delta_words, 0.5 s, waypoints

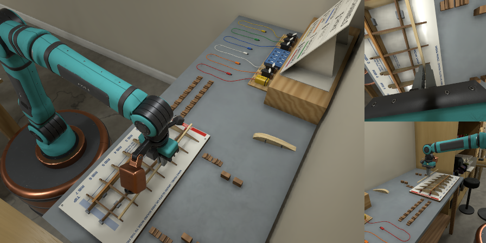R -93 731 436, 1 100 1, 84 0 -54, 5. Camera 823, -3 77 63, 100 4 0

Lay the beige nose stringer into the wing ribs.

R left 115 down 13 away 78 cw 1 close 5
